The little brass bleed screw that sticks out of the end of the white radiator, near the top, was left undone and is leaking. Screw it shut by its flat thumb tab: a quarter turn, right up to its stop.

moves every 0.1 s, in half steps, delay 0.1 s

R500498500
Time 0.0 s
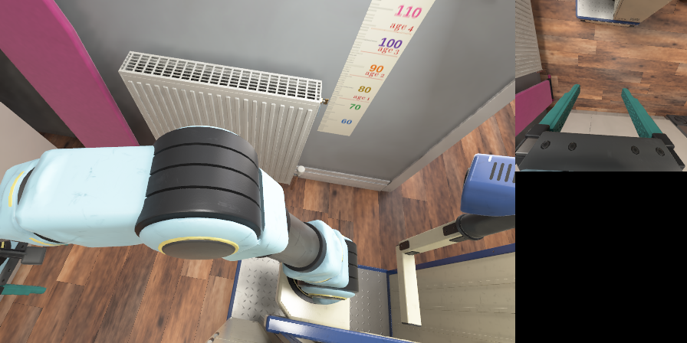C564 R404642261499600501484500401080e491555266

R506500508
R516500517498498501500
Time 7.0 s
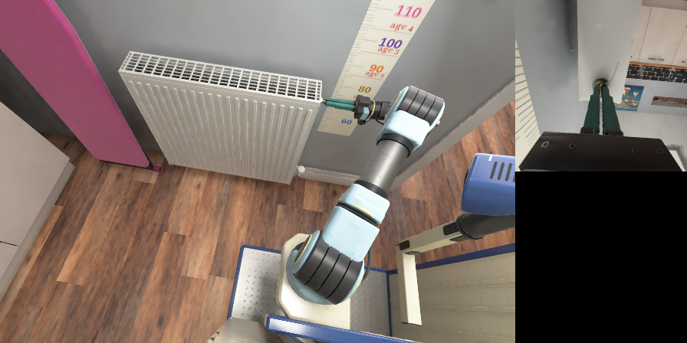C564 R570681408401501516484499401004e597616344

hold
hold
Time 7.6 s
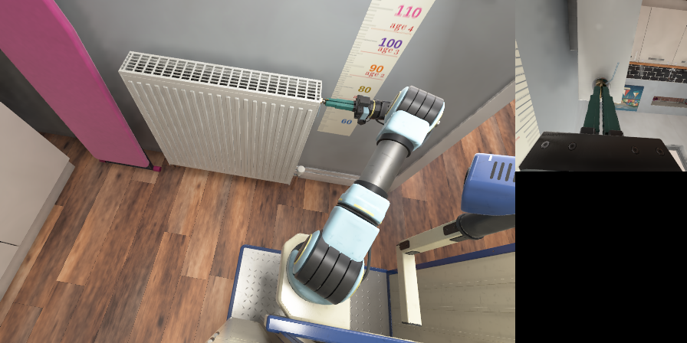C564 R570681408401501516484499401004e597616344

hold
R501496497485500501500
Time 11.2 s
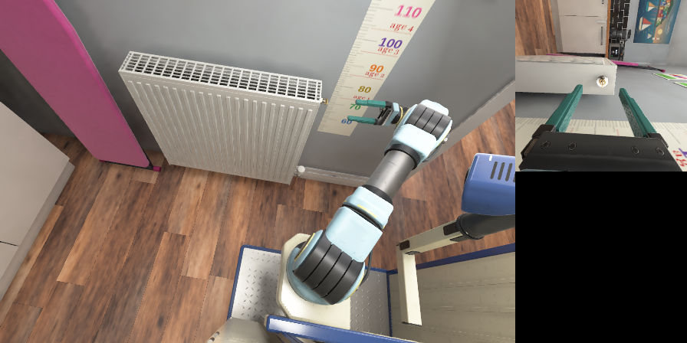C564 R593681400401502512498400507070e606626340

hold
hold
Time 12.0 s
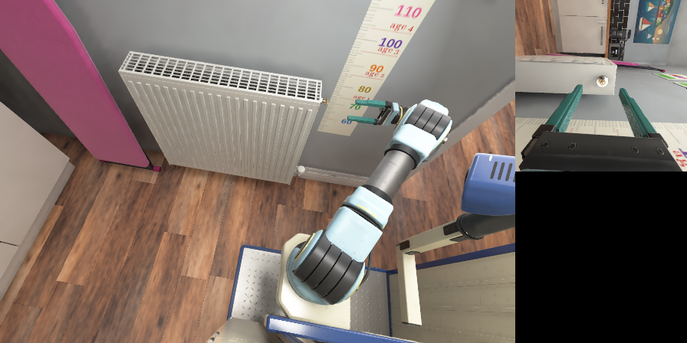C564 R593681400401502512498400507070e606626340

hold
hold
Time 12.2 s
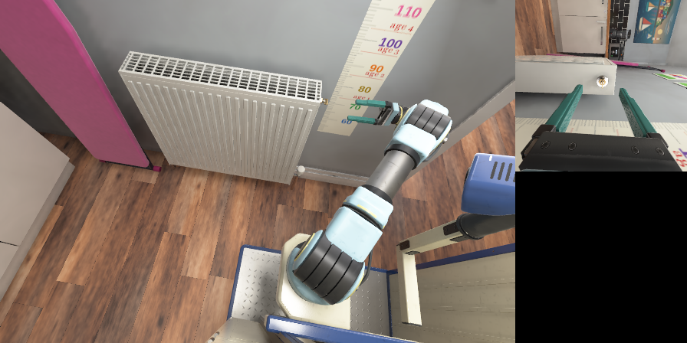C564 R593681400401502512498400507070e606626340

hold
hold
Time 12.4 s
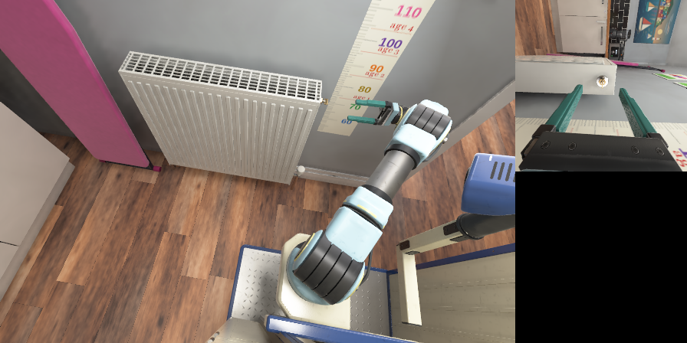C564 R593681400401502512498400507070e606626340

hold
hold
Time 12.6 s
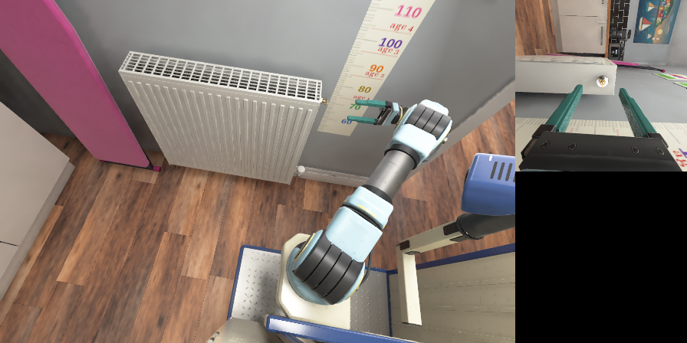C564 R592681400401502512498400507070e606626340

hold
hold
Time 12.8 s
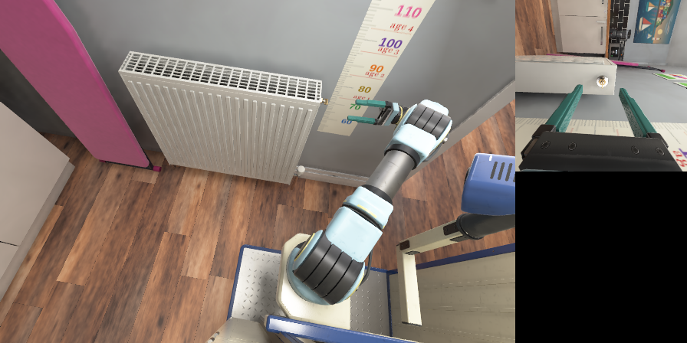C564 R593681400401502512498400507070e606626340

done
